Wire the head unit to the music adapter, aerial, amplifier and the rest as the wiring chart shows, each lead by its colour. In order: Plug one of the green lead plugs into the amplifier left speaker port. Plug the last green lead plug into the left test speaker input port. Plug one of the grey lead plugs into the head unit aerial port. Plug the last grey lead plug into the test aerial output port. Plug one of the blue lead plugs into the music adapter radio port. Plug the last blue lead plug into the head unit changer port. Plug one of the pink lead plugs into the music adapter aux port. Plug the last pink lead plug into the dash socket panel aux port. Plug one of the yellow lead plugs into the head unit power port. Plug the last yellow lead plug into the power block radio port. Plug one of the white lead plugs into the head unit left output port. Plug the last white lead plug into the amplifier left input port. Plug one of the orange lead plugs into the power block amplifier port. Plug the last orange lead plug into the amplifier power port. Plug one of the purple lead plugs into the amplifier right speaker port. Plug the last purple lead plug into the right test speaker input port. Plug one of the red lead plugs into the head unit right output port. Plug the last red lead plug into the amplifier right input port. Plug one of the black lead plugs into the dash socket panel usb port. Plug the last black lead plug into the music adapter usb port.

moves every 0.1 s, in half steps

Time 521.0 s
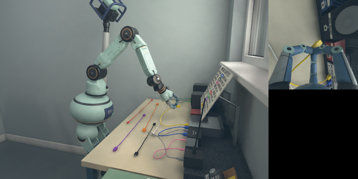C512 R569601558563578508545472415001t500491633i506503630m492506633e492476568

R485510438501548497500
R493516435501548497500
R507524442501544497500
R528530455501540497500
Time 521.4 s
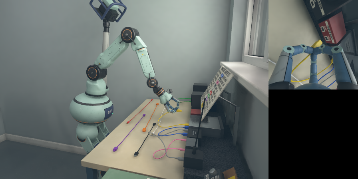C512 R567605544563577487513473405001t500491633i506503630m492506633e494478567

R539530469501530497500
R540524481
R528516488
Rt500506496i496497497m508494494
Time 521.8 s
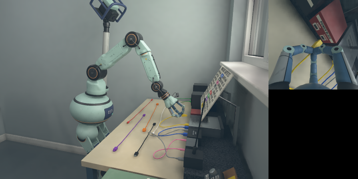C512 R575610539561576479500473404001t500491633i506503630m492506633e500485566

R503500501i497498498
Rt500505497m507494495
hold
hold
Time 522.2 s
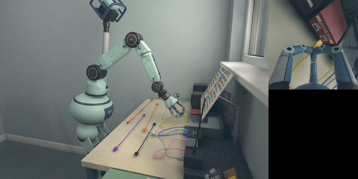C512 R575610539562576479500473404001t500491633i506503630m492506633e500485566

R503500498500502500500
R508500497499502503500
R511500498501502504500
R512500497502504503500
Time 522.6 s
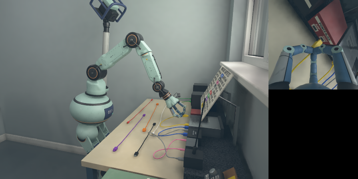C512 R576610538560577478499473404001t500491633i506503630m492506633e500486567

R512500497502504503500
R511502498502502503500
R508502497
R504506495
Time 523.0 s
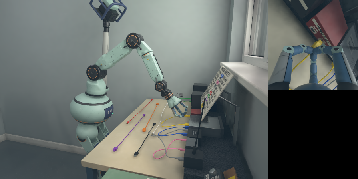C512 R579611538558578478498474403001t500491633i506503630m492506633e501487567

R503508493
R503506493
R503504493
R502506496
